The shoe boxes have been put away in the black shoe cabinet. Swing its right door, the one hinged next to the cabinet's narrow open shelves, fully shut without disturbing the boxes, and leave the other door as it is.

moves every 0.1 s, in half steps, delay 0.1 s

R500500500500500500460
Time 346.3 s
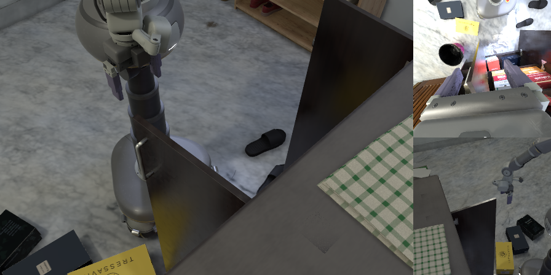C552 R458669418500600500573500568094e450554480

R502496492501498498460
R506492479503496495460
R512486453504490488500
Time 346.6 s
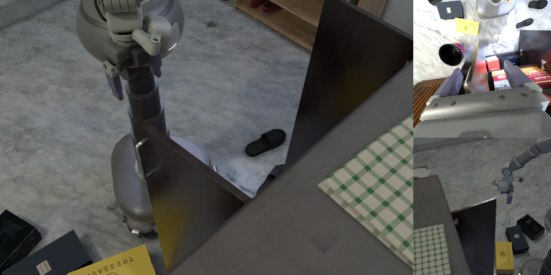C552 R459669417500600500573500569084e450554479

R519484427504486482460
R522484402507480477460
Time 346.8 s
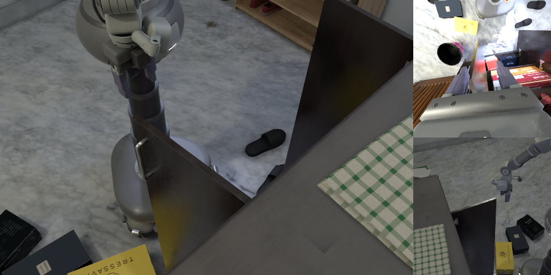C552 R460668414503600501571497571054e449556476

R522490384509478473460
R521498374510478471460
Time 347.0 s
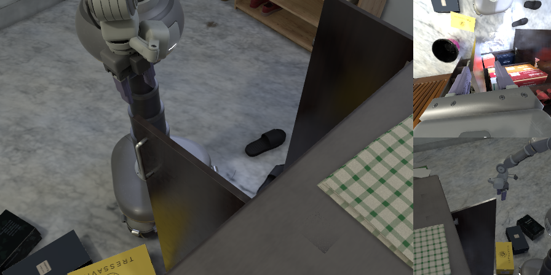C552 R461667406509600503567491574046e447560470

R516506374508478470465
R511522385507480472500
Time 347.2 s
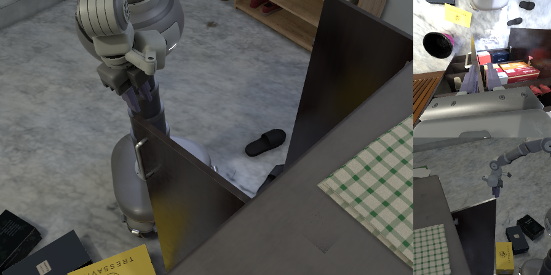C552 R463667396516598507561484578014e445567461

R508538399506480474500
R511554420504484478500
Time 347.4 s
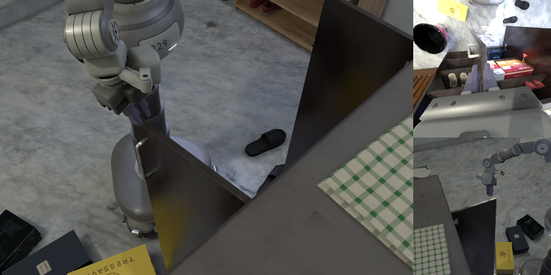C552 R464668387523597511555478581014e443574453

R512568444504486482500
R519572471503490486500
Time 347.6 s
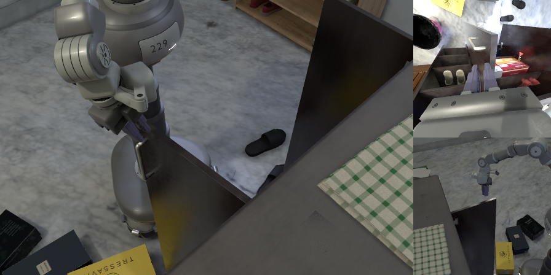C552 R464672380528595514550473583014e441582447

R524568496
R527556513501496494500
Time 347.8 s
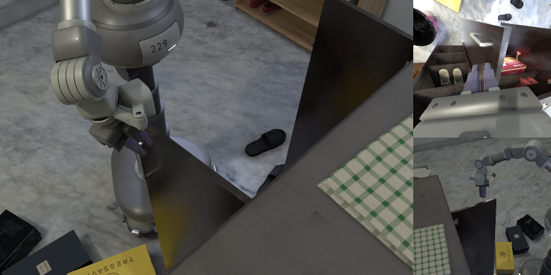C552 R466678378531594515546471584000e440587444

R523538521
R515524519
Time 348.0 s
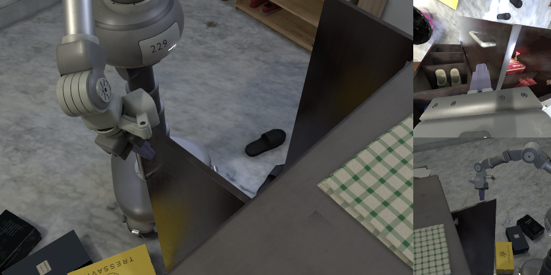C552 R468683379533593516545470584000e441588443

R508510511
hold
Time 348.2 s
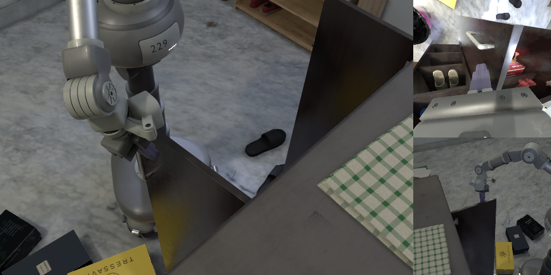C552 R469684380533593516545469584000e441588444

hold
hold
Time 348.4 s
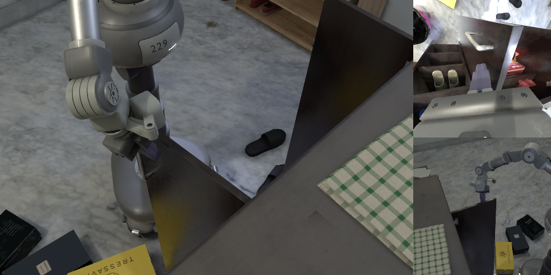C552 R470685381533593516545470584000e441588444

R507498508
R514498516498500499500
R522498527496500498500
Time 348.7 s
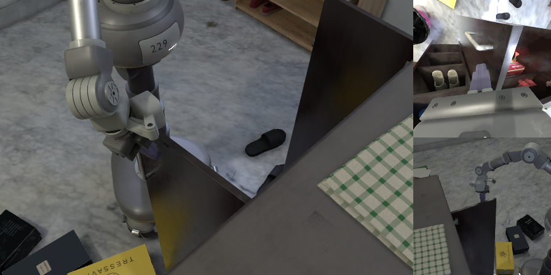C552 R470685381533593516545470584000e441587444

R530500535495502497500
R542500546491504496500
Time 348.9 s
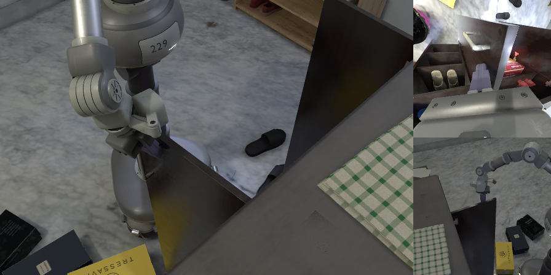C552 R471685382533593515545470584000e441586445

R553498555489508495500
R569498563486510493500
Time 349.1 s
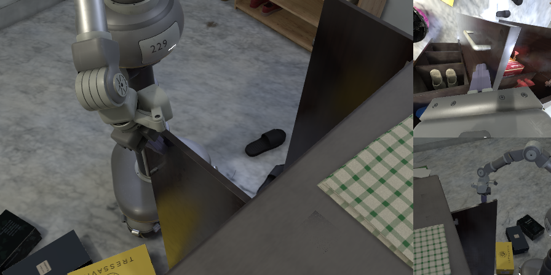C552 R475685386535593512545472585000e442581448

R582498568484512492500
R596498568484512492500
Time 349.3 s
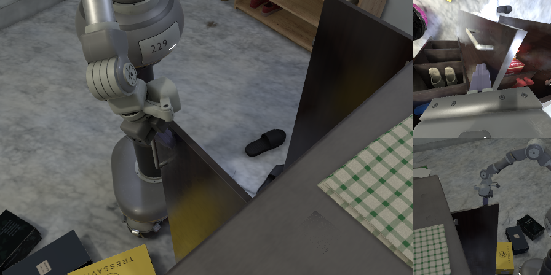C552 R480685391537593507548475584000e443577452

R605498563482512491500
R613498556482512491500
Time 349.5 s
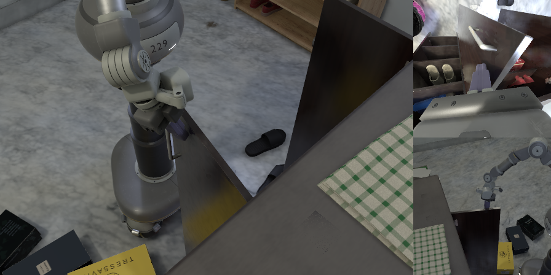C552 R488685396539592501550478584000e445573455

R617498547482512491500
R620498538481514493500
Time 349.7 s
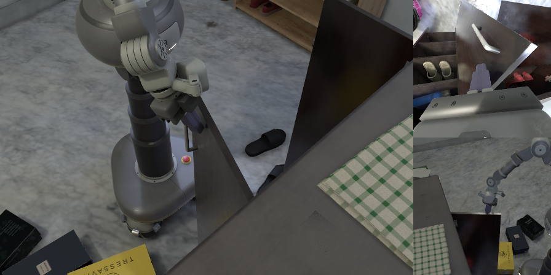C552 R497685400541591496552481583000e448571457

R623498528481514493500
R626498516481514493500
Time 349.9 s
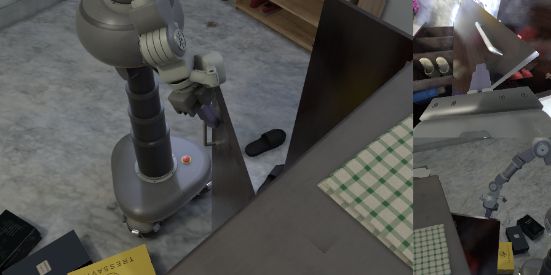C552 R506685403542590489555484582000e452570459

R626498507479514492500
R628498495479514492500
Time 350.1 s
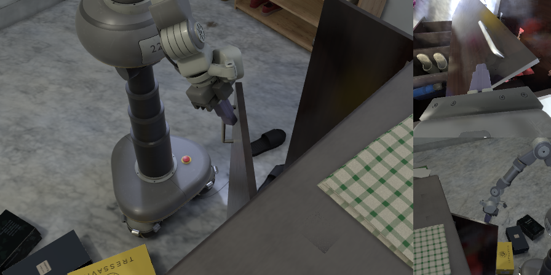C552 R516685404543589483558487580000e457570459

R626500485479516492500
R625500473481516493500
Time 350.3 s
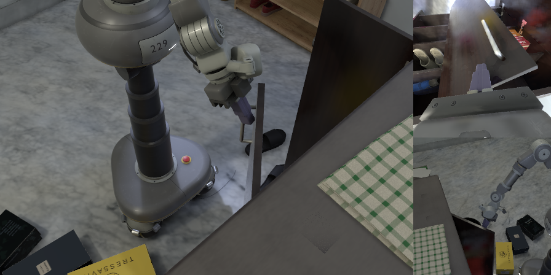C552 R525685404544587477561490579000e464572460

R621500464481516493500
R611498457481514493500
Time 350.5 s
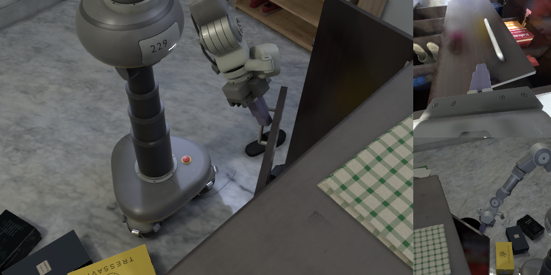C552 R535685402544585471564493576000e471574461

R598498455483512494500
R583498454485512495500
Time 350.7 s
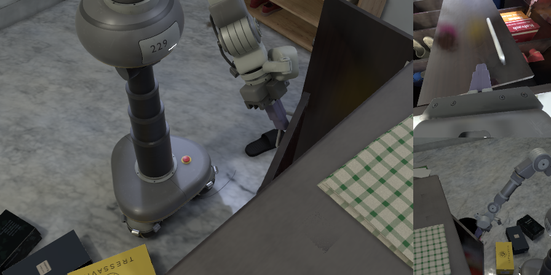C552 R544685399545582465567495574000e478577462

R568498458487510496500
R553498462488508496500
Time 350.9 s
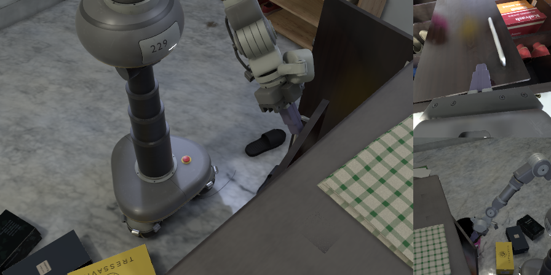C552 R549685396545581462569497573000e482578463

R542498465490506497500
R533498470493506496500
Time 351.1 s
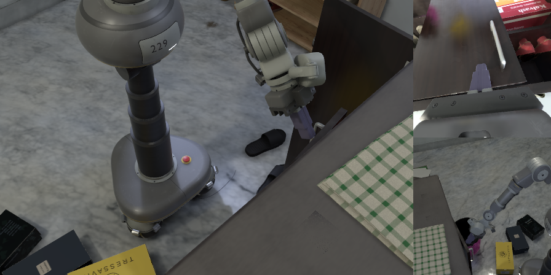C552 R555685392544579457571499571000e488582464

R528498476495506497500
R522498482
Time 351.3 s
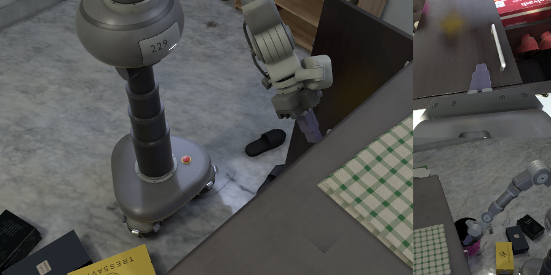C552 R557685390544578455572499570000e490584465

R514498485
R509500491
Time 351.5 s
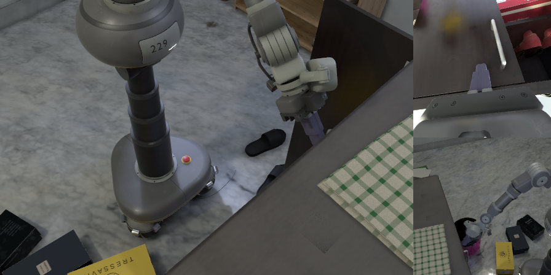C552 R559685388544577454573499569000e492585465

R504500493498500499500
hold
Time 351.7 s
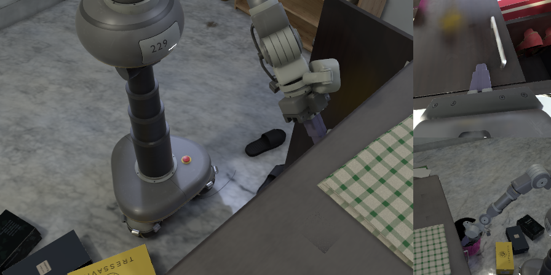C552 R560685388544577454573500569000e493586465

hold
hold
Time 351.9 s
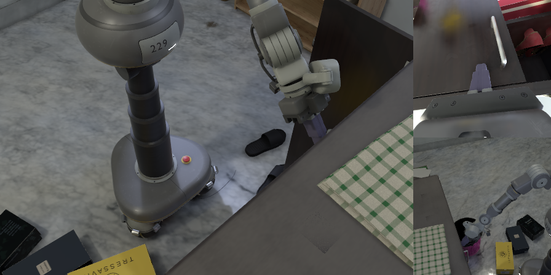C552 R560685388544577454573500569000e492586465

R490488511
R477478524500500500540
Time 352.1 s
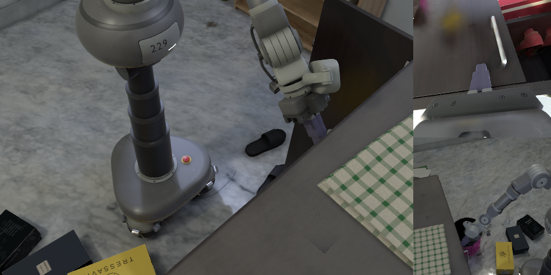C552 R560685388544577454573500569000e492586465

R454460547500500500540
R436446566500500500540
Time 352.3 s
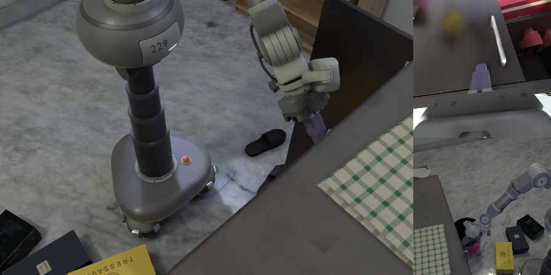C552 R558683389544577453573500569000e489582466

R426438577500500500540
R424438581500500500540
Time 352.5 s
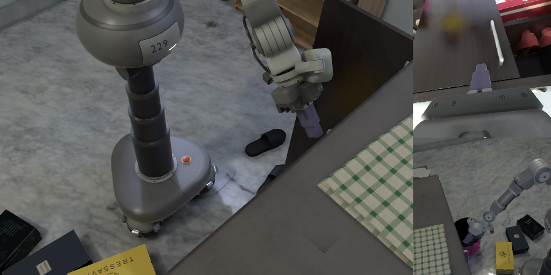C552 R553679394544576453573500569001e484575468

R435448568502500501540
R449458553501500503540
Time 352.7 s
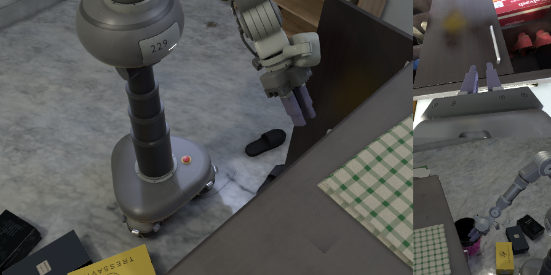C552 R547674401545576453573500569044e478568472

R468476533501500503540
R485488517502500501521
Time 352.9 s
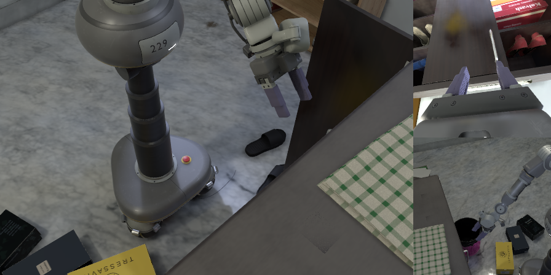C552 R544671404545576453573500569073e476566473

hold
R497498501
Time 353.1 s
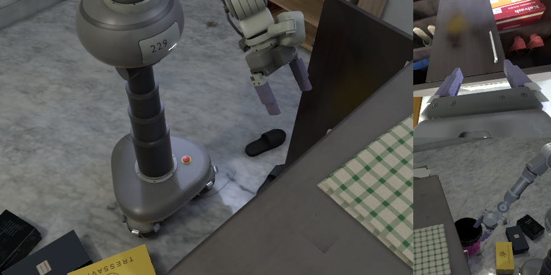C552 R542670406544577453573500569094e474564475

R499498502500500500500
hold
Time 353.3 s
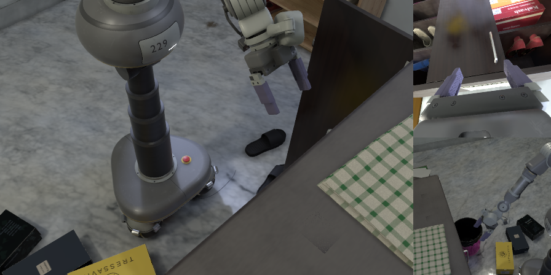C552 R542670406544577453573500569094e474564475

hold
R500500500
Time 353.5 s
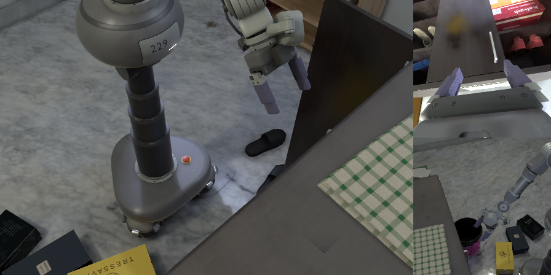C552 R542670406544577453573500569094e474564475

hold
hold
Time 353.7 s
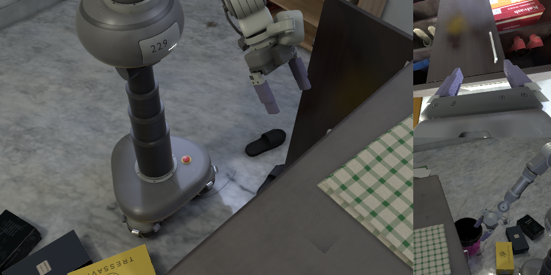C552 R542670406544577453573500569094e474564475

hold
hold
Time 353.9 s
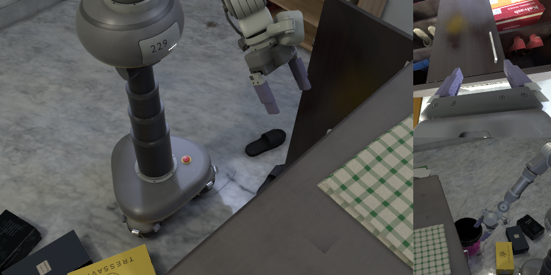C552 R542670406544577453573500569094e474564475

hold
hold
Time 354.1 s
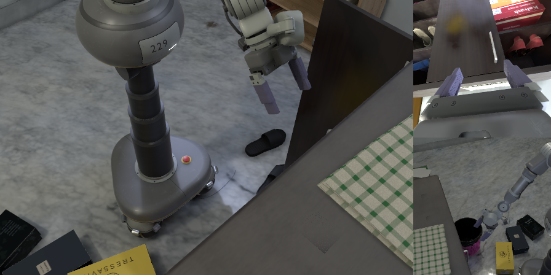C552 R542670406544577453573500569094e474564475

hold
hold
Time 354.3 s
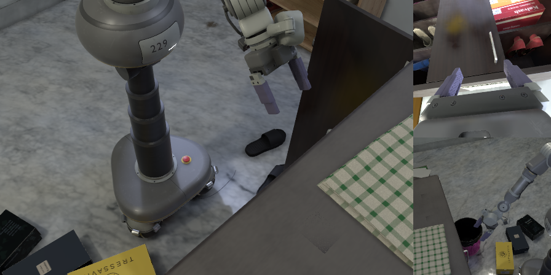C552 R542670406544577453573500569094e474564475

done
